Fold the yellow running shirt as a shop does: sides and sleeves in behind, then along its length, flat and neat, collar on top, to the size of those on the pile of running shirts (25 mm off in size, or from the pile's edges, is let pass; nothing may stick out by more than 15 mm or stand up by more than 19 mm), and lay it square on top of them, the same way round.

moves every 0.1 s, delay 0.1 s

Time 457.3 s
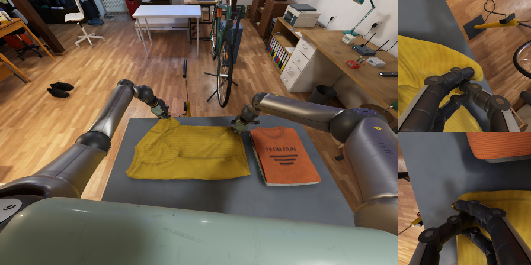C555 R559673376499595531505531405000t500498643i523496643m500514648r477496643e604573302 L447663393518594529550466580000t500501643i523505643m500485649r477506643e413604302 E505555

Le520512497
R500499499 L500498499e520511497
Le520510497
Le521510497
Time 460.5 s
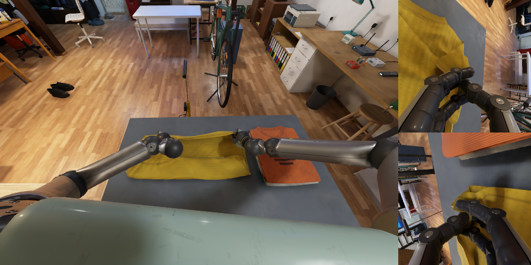C555 R558672362496568574504574433000t500498643i523496643m500514648r477496643e624579283 L446658344449563558493430571000t500501643i523505643m500485649r477506643e397617274 E505555

R500502492506500500500 L500518479504494489500e489495493
R499502492506499500500 L500518479504497488500
R499502492506500500500 L500519480504498487500
R500502493504500500500 L500516484503499489500
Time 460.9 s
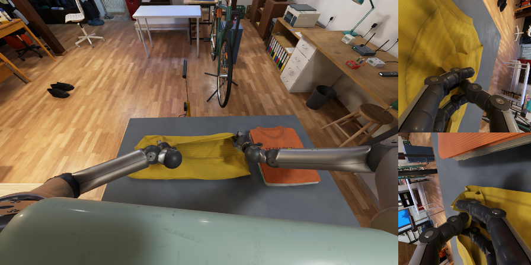C555 R558673359496561579504579439000t500498643i523496643m500514648r477496643e624581283 L447667335454568557475428565000t500501643i523505643m500485649r477506643e393615271 E505555

R501501495503500501500e499507497 L500511488502499492500
R501500497e500507496 L500506492501500495500
R501500498501500500500
R500499499
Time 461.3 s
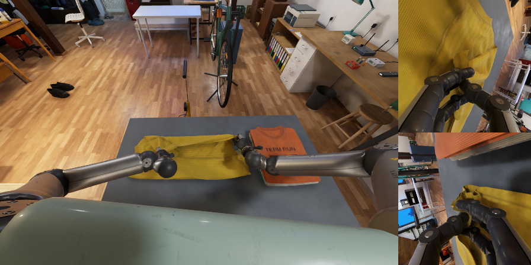C555 R558674357495558582503582442000t500498643i523496643m500514648r477496643e623584282 L447672330461571559466429562000t500501643i523505643m500485649r477506643e388610273 E505555

hold
hold
hold
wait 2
R500498497t500511493i500501500r500500501 L501499497t500490494i500499500m500517493r500499500
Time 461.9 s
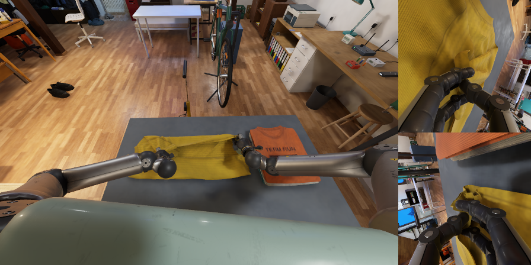C555 R558673357495557582503582443000t500498643i523496643m500514648r477496643e623584282 L447672330462571559465430562000t500501643i523505643m500485649r477506643e388610273 E505555

R500496496t500500497i500509502m500493496r500509502 L502499495t500500498i500490502m500509495r500490502
Rt500485501i500519503m500504498r500522503 L501499495t500516502i500482503m500497497r500482503
R499498499t500476503i500525504m500510499r500527503 Lt500525502i500477503m500490497r500471503
R499499499t500475503i500522502m500512499r500522502 Lt500526503i500481502m500488498
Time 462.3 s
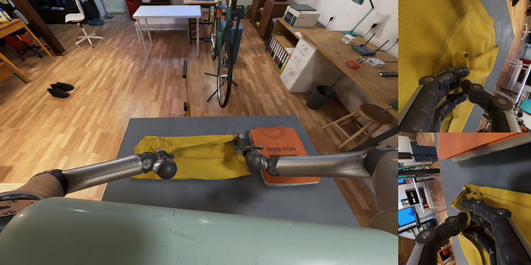C555 R558673357495557582503582443004t500493642i523507645m500514647r477507645e624583281 L447672328462571559465430562003t500506643i523495645m500486647r477496645e388611273 E505555

Rt500483502m500509500r500513501 Lt500517501i500484501m500490500r500484501
Rt500492500i500507500
Lt500502500m500499500
hold
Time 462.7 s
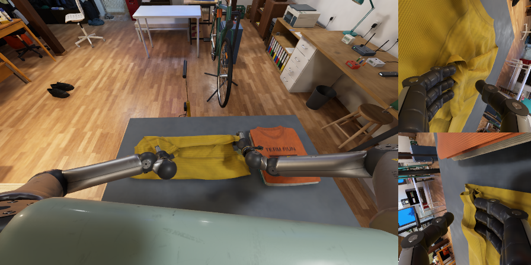C555 R558673357495557582503582443034t500473645i523524646m500525646r477524647e624583281 L447672328462571559465430562034t500527645i523477646m500475647r477476646e388610273 E505555

hold
hold
hold
hold
hold
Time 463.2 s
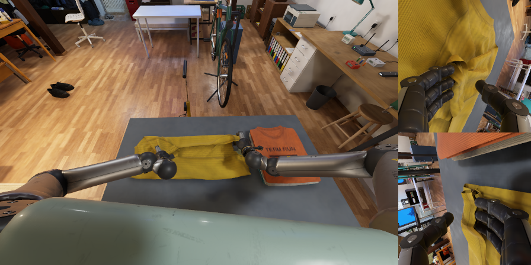C555 R558673357495557582503582443034t500473645i523524646m500525646r477525647e624583281 L447672328462571559465430562033t500526645i523475646m500475646r477476646e388610273 E505555

R500498495499500500500 L502498496499501499500
R500497490497500500500 L504497491498502498500
R501495485495500499500 L505495486497503497500
R501494481493500499500 L507493484496503497500
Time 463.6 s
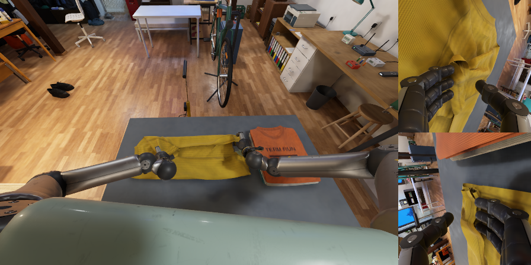C555 R558672355495559581503581441034t500473645i523524646m500525646r477525647e625583280 L448672326464573559465431564033t500526645i523475646m500475646r477476646e387611271 E505555

R500491482491500500500 L506491484495504496500
R500489484489500500500 L504488486493505496500
R500487487488500500500 L501486489492506496500
R500485490487500499500e504484504 L500485491491507495500
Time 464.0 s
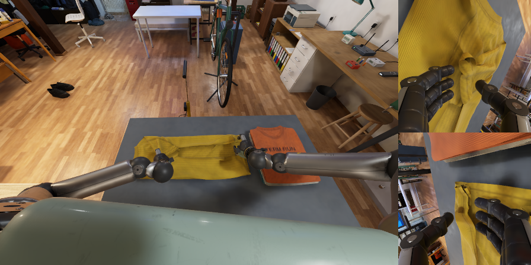C555 R558669346496571571504571429034t500473645i523525646m500525646r477525647e631577276 L451667320473580553466441573033t500526645i523475646m500475646r477476646e385615256 E505555

R501483491485500499500e498483512 L499483492491508495500
R502482492484500499500 L497481493490508496500
R502484492486500499500 L496482494492506497500e546528448
R502487494489501499500 L497487494494504498500e540518468
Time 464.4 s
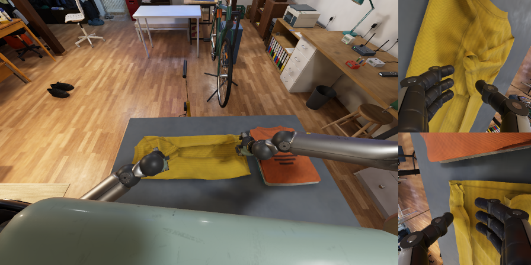C555 R559662343496582557505557418034t500473645i523525646m500525646r477525647e631571279 L452661317484589543470454583033t500526645i523475646m500475646r477476646e395624233 E505555

R502492496492501499500 L498492497496503499500e525510486
hold
hold
hold
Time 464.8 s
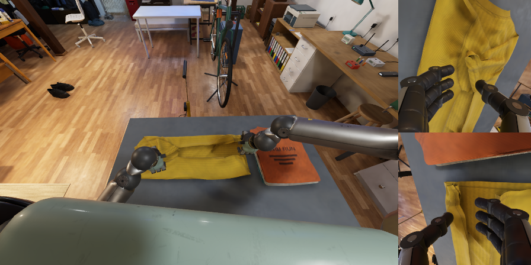C555 R559659341497588547505547412034t500473645i523525646m500525646r477525647e628568283 L450658315488592538473461588033t500526645i523475646m500475646r477476646e407630223 E505555

hold
hold
hold
L501499500
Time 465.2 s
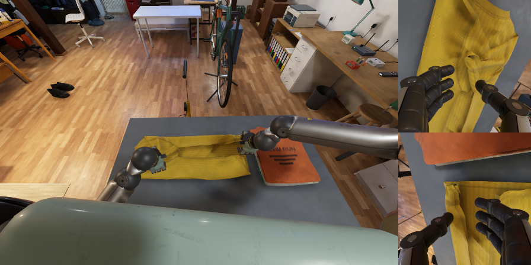C555 R559659341497588547505547412034t500473645i523525646m500525646r477525647e628568283 L450658315488592538473460588033t500526645i523475646m500475646r477476646e406630224 E505555

L503498503502501499500
L507496507503502498500
L511495510504502498500
L515493514506502498500
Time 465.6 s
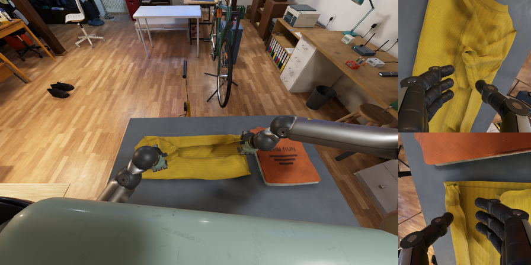C555 R559659341497588547505547412034t500473645i523525646m500525646r477525647e628568283 L453657318490591541474458587033t500526645i523475646m500475646r477476646e407630225 E505555

L518492517507503497500
L521490519508504496500
L525488520509505496500
L528486521510506495500
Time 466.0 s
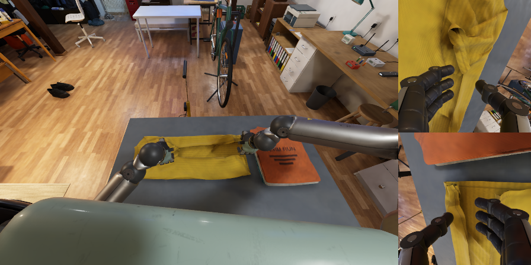C555 R559659341497588547505547412034t500473645i523525646m500525646r477525647e628568283 L461653326496586551476450583033t500526645i523475646m500475646r477476646e405630233 E505555

L531485521510506494500e498499529
L533485520510507494500e499498530
L535485520510508494500
L535485517509509493500
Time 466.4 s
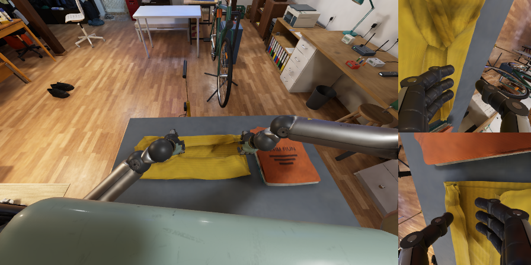C555 R559659341497588547505547412034t500473645i523525646m500525646r477525647e628568283 L475647336508577563479439577033t500526645i523475646m500475646r477476646e402629247 E505555

L535486515508510493500
L535488511506511493500e500491531
L533491509505511493500e498487533
L529495507503511494500e494482534
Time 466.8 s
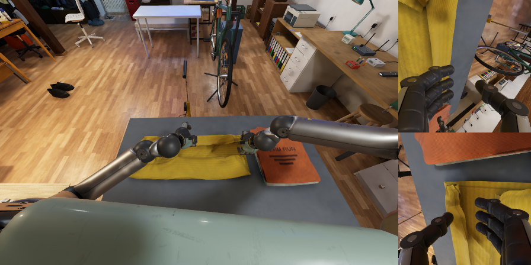C555 R559659341497588547505547412034t500473645i523525646m500525646r477525647e628568283 L491641343525568569483433572033t500526645i523475646m500475646r477476646e400624264 E505555

L523498505501510495500e494479534
L517501503499509496500e493476533
L512505502497509498500e492472534
L506508502495508499500e492469532
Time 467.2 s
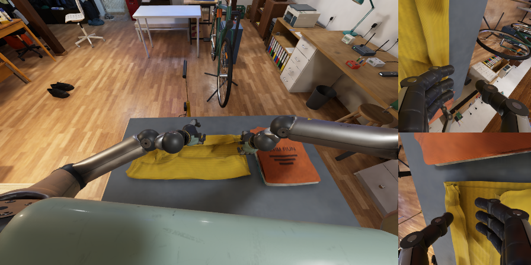C555 R559659341497588547505547412034t500473645i523525646m500525646r477525647e628568283 L501641346538565565489433573033t500526645i523475646m500475646r477475646e396614279 E505555

L500512501493506499500e492468528
L496515499490505500500e493467527
L492517497487504501500e496468525
L489519495484502501500e498468523
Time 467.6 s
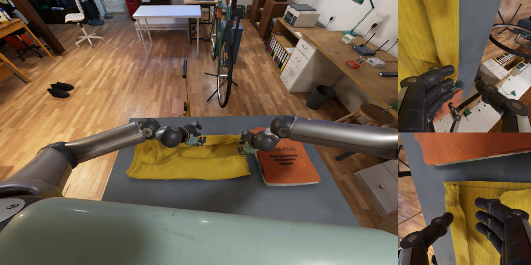C555 R559659341497588547505547412034t500473645i523525646m500525646r477525647e628568283 L501647346544572554495442582033t500526645i523475646m500475646r477475646e393600291 E505555

L487521493481500501500e499468522
L484520491480498502500e501468521
L480519490479496503500e502469519
L475517490478493504500e503470517
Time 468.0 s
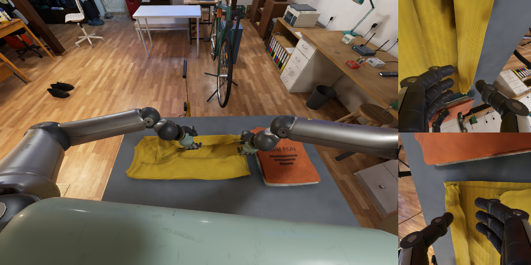C555 R559659341497588547505547412034t500473645i523525646m500525646r477525647e628568282 L494656342542585532494467594033t500526645i523475646m500475646r477475646e392586300 E505555

L471514490478491506500e504471515
L468509491479490507500e504472513
L467505493481489507500e504474511
L467502494483488508500e503475509
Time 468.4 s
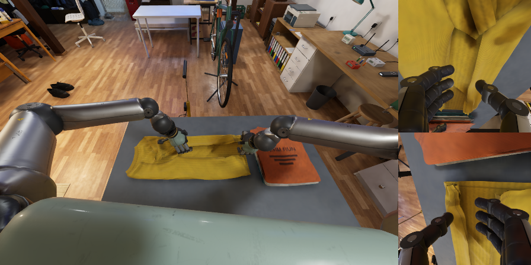C555 R559659341497588547505547412034t500473645i523525646m500525646r477525647e628568282 L479662338530595506479501598033t500526645i523475646m500475646r477475646e392571307 E505555

L468499495484487508500e504476508
L469497496486487508500e504478507
L472495497488488508500e502481504
L475493497490489507500e502484503
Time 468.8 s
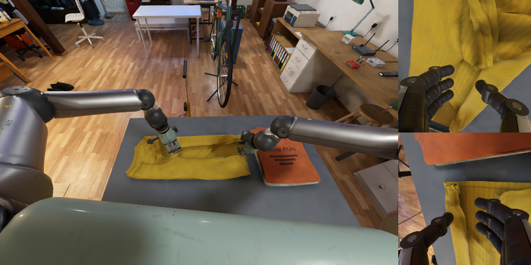C555 R559659341497588547505547412034t500473645i523525646m500525646r477525647e628568282 L467662336521597491462516591033t500526645i523475646m500475646r477475646e393563309 E505555

L478493498491490506500e503485503
L483494498493491505500e504488504
L487495498495493504500e503492503
L491495498497495503500e502494502
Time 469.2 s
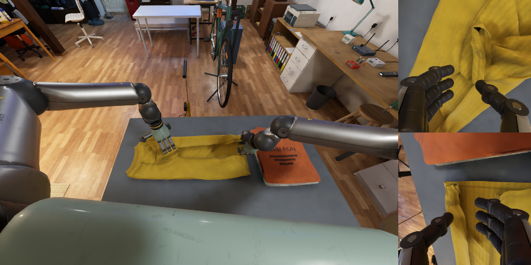C555 R559659341497588547505547412034t500473645i523525646m500525646r477525647e628568282 L458659335515597482446524581033t500526645i523475646m500475646r477475646e393556310 E505555

L495497499498497502500
hold
L499500499
hold
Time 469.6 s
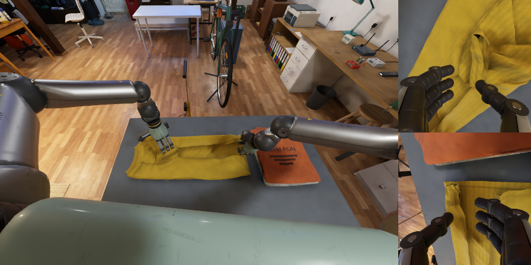C555 R559659341497588547505547412034t500473645i523525646m500525646r477525647e628568282 L456658335514597480444524579033t500526645i523475646m500475646r477475646e393555310 E505555

hold
R499499504497500500500t500498500i500503500m500502500r500502500 L500500499t500502500i500498500m500498500r500498500
R499499509493500499500t500495500i500506500m500505500r500506500 L500502499t500506500i500494500m500495500r500494500
R500499514488500499500t500491500i500509500m500509500r500509500 L500504499t500509500i500491500m500491500r500491500
R500500517485500499500t500489500i500511500m500511500r500511500 L500505499t500511500i500489500m500489500r500489500
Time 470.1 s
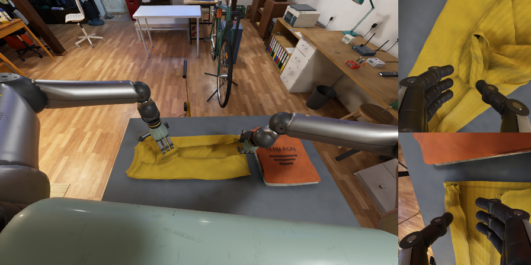C555 R559659344498591540505540409039t500471645i523528646m500528647r477528647e624567288 L456659335514597480444524579039t500529645i523472647m500472646r477472646e393556310 E505555

R500500519484500499500t500488500i500512500m500512500r500512500 L500505500t500512500i500488500m500488500r500488500
R499500518484500499500t500487500i500512500m500512500r500512500 L500505500t500513500i500488500m500488500r500488500
R499499517485500499500t500487500i500512500m500512500r500512500 L500505499t500513500i500488500m500488500r500488500
R500501517485500499500 L500505499t500510500r500491500
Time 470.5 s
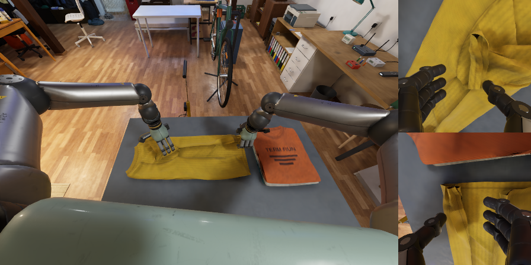C555 R559660350499598520505520402062t500460645i523539646m500539647r477539647e616565295 L456662335514597480444524579061t500540645i523461647m500461647r477461647e394557310 E505555

R500505515484500499500e461496527 L500507499
R499509514484500499500e454494528 L500508499
R499513511484500499500e448496526 L500509500
R500517507485500499500e444504523 L500510500501501499500
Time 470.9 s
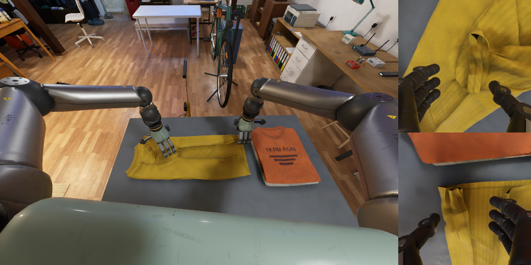C555 R559662357500600496506496400078t500451645i523547646m500547647r477547647e600563306 L456665335514597480444524579078t500549645i523453647m500453646r477453647e395558310 E505555

R501515505488500499500e446510517 L500509499
R501510503492500499500e455511510 L500506499500500500500
hold
R501500499 L501500498
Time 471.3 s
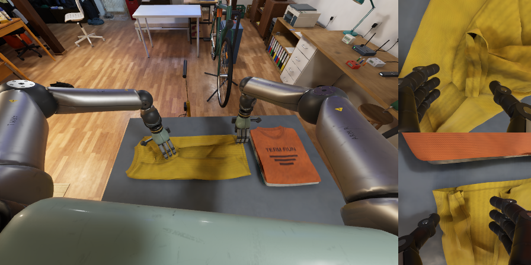C555 R559669359501597477505476403079t500451645i523548646m500548647r477547647e580565313 L456669335514597480445524580079t500549645i523453647m500453646r477452647e396560310 E505555

R502499498500500500500
R501500498
hold
L500500499
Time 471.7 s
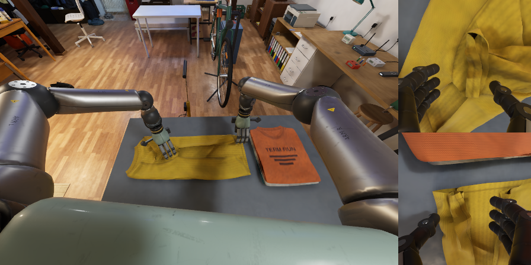C555 R559669360501597476505476403079t500451645i523548646m500548647r477547647e578566314 L456669335514597480445524580079t500549645i523453647m500453646r477452647e395561311 E505555

R501503497 L501504499
R503506495 L501509498
R504508494e499501500 L501511497
R504508493e501500500 L501510496
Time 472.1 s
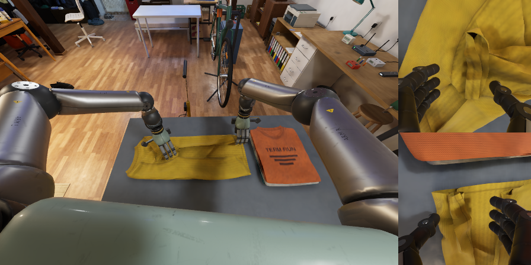C555 R559671359502597476506476403079t500451645i523548646m500548647r477547647e578567313 L456671335514597480445524580079t500549645i523453647m500453646r477452647e396562311 E505555

R503505491 L503506494
R502503489 L505503491
R501501488 L507500489
R501501488 L507499489
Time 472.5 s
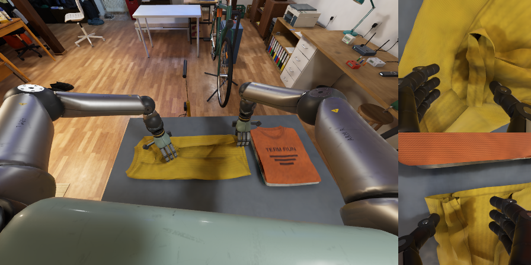C555 R560673356502597476506476403079t500451645i523548646m500548647r477547647e582566312 L457674332514597480445524580079t500549645i523453647m500453646r477452647e397564311 E505555

R500500488 L507499490
R501500488 L507499490
R501499488 L507497489
R501499488 L506495490
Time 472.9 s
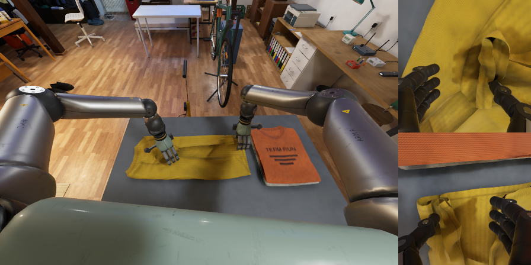C555 R560674351502597476506476403079t500451645i523548646m500548647r477547647e587565311 L460674328514597480444524580079t500549645i523453647m500453646r477452647e396565311 E505555

R501499487 L505493491
R501499487 L505492492
R500500488 L505492492
R501500488 L505493492
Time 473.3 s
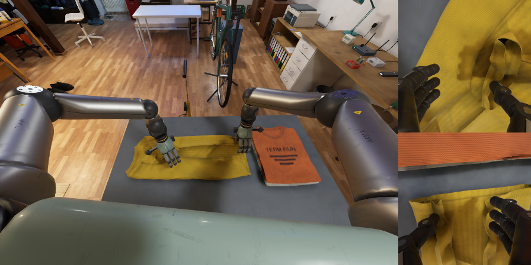C555 R561674346502597476505476403079t500451645i523548646m500548647r477547647e593565309 L463672324514597480444524580079t500549645i523453647m500453646r477452647e396564311 E505555

R501501487 L506495491
R501501487 L506497490
R501500487 L507498489e503499502
R501500487 L507499489e503499502
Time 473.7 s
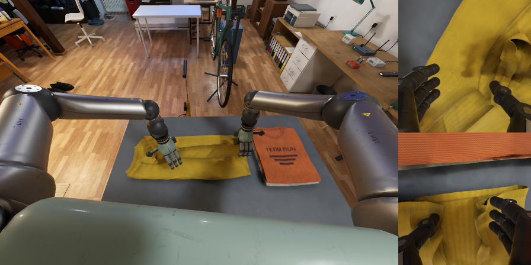C555 R561674341502597476506476403079t500451645i523548646m500548647r477547647e597565308 L465670321514597480445524580079t500549645i523453647m500453646r477452647e396564311 E505555

R500500487 L507500489e505501503
R500500488 L507502489
R501500488 L507502490
R501500488 L506501490
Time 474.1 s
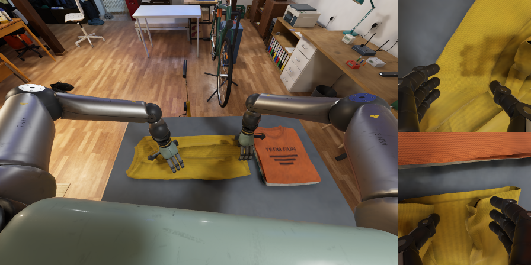C555 R561675337502597476505476403079t500451645i523548646m500548647r477547647e600565306 L468670317514597480444524580079t500549645i523453647m500453646r477452647e397564311 E505555

R501500493 L504500494
R500500497
hold
hold
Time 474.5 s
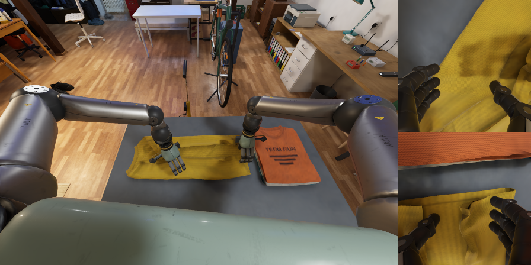C555 R562675334502597476506476403079t500451645i523548646m500548647r477547647e602565305 L470671315514597480444524580079t500549645i523453647m500453646r477452647e398565312 E505555

hold
L499499499
L494498502
L488496506
L485495507
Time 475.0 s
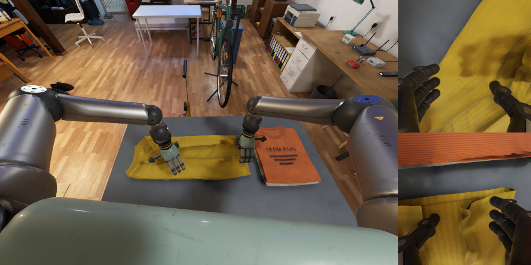C555 R561675334502597476506476403079t500451645i523548646m500548647r477547647e602565305 L468671316514597480445524580079t500549645i523453647m500453646r477452647e397565311 E505555

L485495507
L485496507
L485496508
L486495508
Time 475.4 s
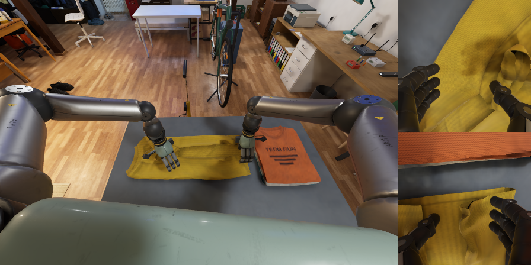C555 R562675334502597476506476403079t500451645i523548646m500548647r477547647e602565305 L462669319514597480445524580079t500549645i523453647m500453646r477452647e393563309 E505555

L486495507
L486497508
L487498509
L489500511
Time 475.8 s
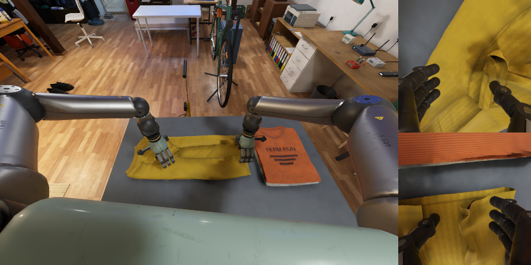C555 R562675334502597476506476403079t500451645i523548646m500548647r477547647e602565305 L455667323514597480445524580079t500549645i523453647m500453646r477452647e389561306 E505555

L490503512
L491504512
L492504512
L494508509
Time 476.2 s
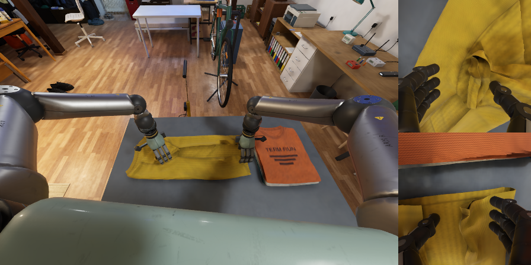C555 R562675334502597476506476403079t500451645i523548646m500548647r477547647e602565305 L451669329514597480445525580079t500549645i523453647m500453646r477452647e389561306 E505555

L496512504e506503504
L500513499
L503511496
L506507491
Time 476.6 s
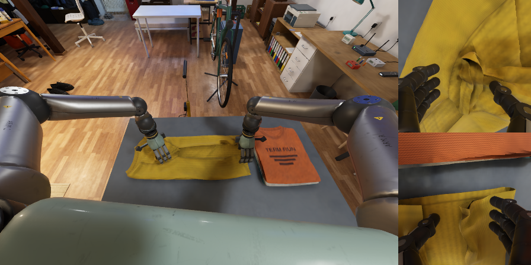C555 R562676334502597476506476403079t500451645i523548646m500548647r477547647e602566305 L450675330514597480445525580079t500549645i523453647m500453646r477452647e391562307 E505555

L509503487
L510500484
L509499486
L506499491
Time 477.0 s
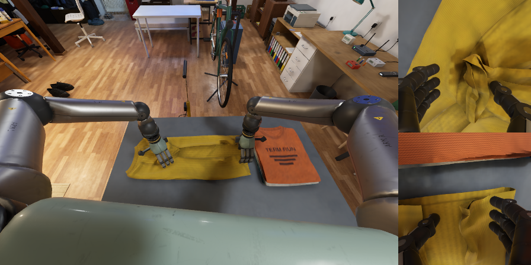C555 R562676334502597476506476403079t500451645i523548646m500548647r477547647e602566305 L453676325514597480445524580079t500550645i523453647m500453646r477452647e391564307 E505555

hold
hold
R500499499
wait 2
L502499495
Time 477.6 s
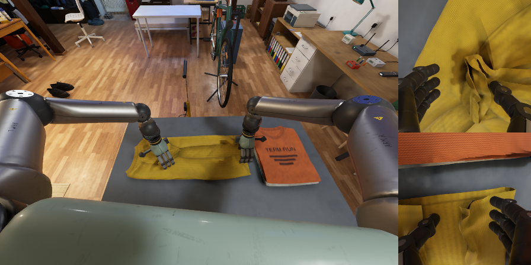C555 R562675334502597476506476403079t500451645i523548646m500548647r477547647e602566305 L454676324514597480445524580079t500550645i523453647m500453646r477452647e391565307 E505555

L505498492
L506497491
L506497490
L506497490
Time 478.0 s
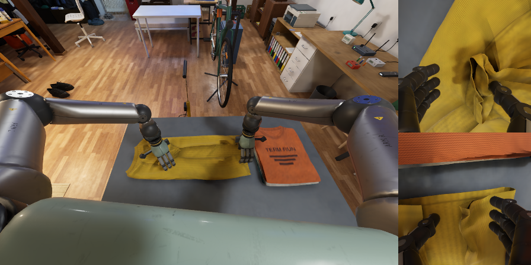C555 R562675334502597476506476403079t500451645i523548646m500548647r477547647e602566305 L456675321514597480444524580079t500550645i523453647m500453646r477452647e391565307 E505555

L506497490
L506498491
L506498491
L506498491
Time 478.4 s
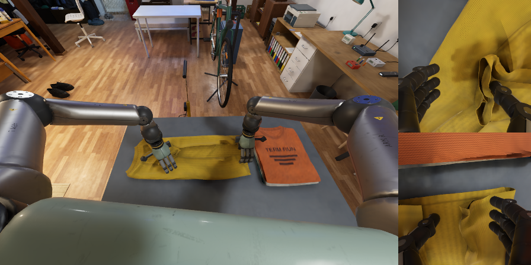C555 R562675334502597476506476403079t500451645i523548646m500548647r477547647e602566305 L459675318514597480444524580079t500550645i523453647m500453646r477452647e391565307 E505555

L505498491
L506499490
L506499490
L506499491
